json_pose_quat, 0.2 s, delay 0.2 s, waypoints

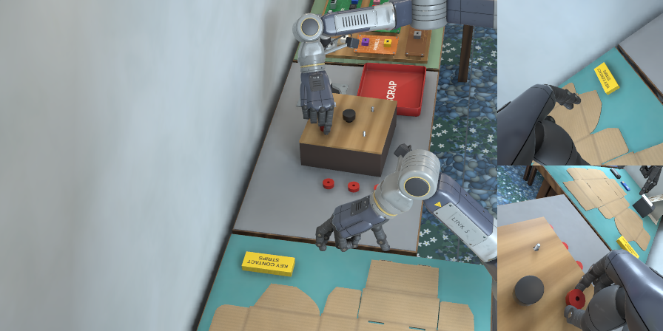R 601 -75 98, 0 -1 -100, -26 96 -1, 11, tips 18 29 124, 15 65 126, 6 45 63, -10 42 56, -22 41 51. L 500 358 163, 0 0 -100, -100 0 0, 96, tips 15 12 123, 23 -106 124, 6 -106 125, -10 -40 66, -21 -39 60. Base. Camera 424 1342 1288, 19 -71 -67, -98 -17 -10
{"right": {"position": [0.601, -0.075, 0.098], "rotation": [0.001, -0.133, 0.991, -0.004], "gripper": 0.011, "thumb": [0.018, 0.029, 0.124], "index": [0.015, 0.065, 0.126], "middle": [0.006, 0.045, 0.063], "ring": [-0.010, 0.042, 0.056], "little": [-0.022, 0.041, 0.051]}, "left": {"position": [0.500, 0.358, 0.163], "rotation": [0.001, 0.707, -0.707, 0.000], "gripper": 0.096, "thumb": [0.015, 0.012, 0.123], "index": [0.023, -0.106, 0.124], "middle": [0.006, -0.106, 0.125], "ring": [-0.010, -0.040, 0.066], "little": [-0.021, -0.039, 0.060]}, "base": [0.000, 0.000, 0.000]}

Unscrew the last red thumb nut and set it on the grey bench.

{"right": {"position": [0.602, -0.074, 0.097], "rotation": [0.001, -0.224, 0.975, 0.000], "gripper": 0.018, "thumb": [0.017, 0.023, 0.124], "index": [0.015, 0.069, 0.126], "middle": [0.006, 0.044, 0.064], "ring": [-0.010, 0.041, 0.057], "little": [-0.021, 0.041, 0.051]}, "left": {"ring": [-0.010, -0.040, 0.067], "little": [-0.022, -0.039, 0.060]}}
